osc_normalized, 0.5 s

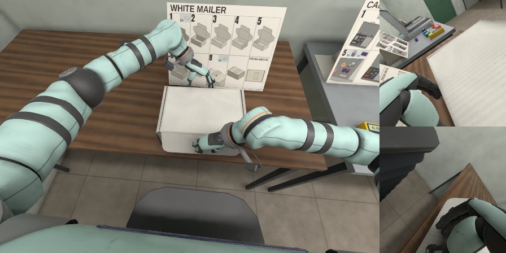R 308 -24 83, 11 0 -99, -2 100 0, 26, tips 13 20 104, 18 59 106, 4 57 105. L 544 18 96, -24 0 -97, -8 100 2, 64, tips 10 -2 105, 14 -78 105, 4 -80 105. Base. Head 6 54. Camera 129 7 568, 47 6 -88, 10 -100 -1

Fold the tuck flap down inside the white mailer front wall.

[0.029, 0.000, 0.056, 0.004, -0.052, 0.001, 0.34, 0.000, 0.000, 0.000, 0.000, 0.000, 0.000, -0.002, 0.008, 0.001, 0.000, 0.000, 0.000, 0.000, 0.000, 0.000, -0.53, -0.002, -0.019, 0.000, -0.002, 0.014, 0.003, 0.000, 0.000, 0.000, 0.000, 0.000, 0.000, 0.000, 0.000]
